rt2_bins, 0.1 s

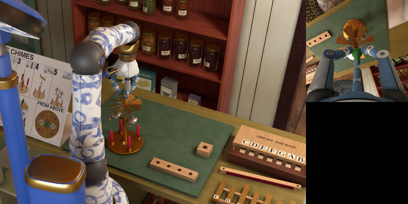R 459 -4 255, 3 6 -100, 91 40 5, 21, tips 0 -18 146, 16 9 145, -16 9 145. Base. Camera -922 -375 1246, 80 15 -59, 21 -98 4

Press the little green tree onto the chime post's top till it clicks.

0 128 128 126 128 128 128 245 128 128 128 128 128 128 128 128 128 128 128 128
